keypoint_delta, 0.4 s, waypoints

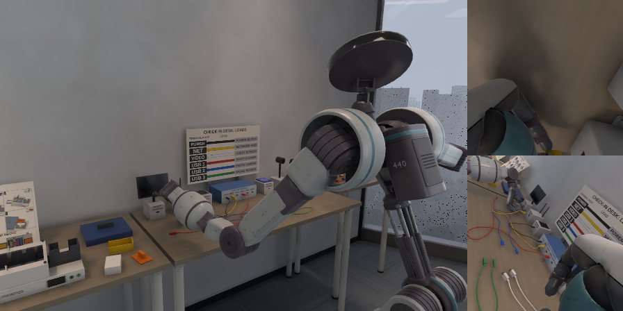R 568 334 1671, -17 98 6, -98 -17 6, 9, tips 24 37 133, 26 79 135, 9 54 93. L -249 576 1513, 16 19 97, -17 -96 21, 0, tips 23 -43 153, 25 -70 156, 9 -56 79. Base. Camera 1425, 0 18 98, 100 0 0

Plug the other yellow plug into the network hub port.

R500501500503500499494498500t500500500i501500500m500500500 L490501508500502500500502500t501487496i502513496m500501500 B500500500
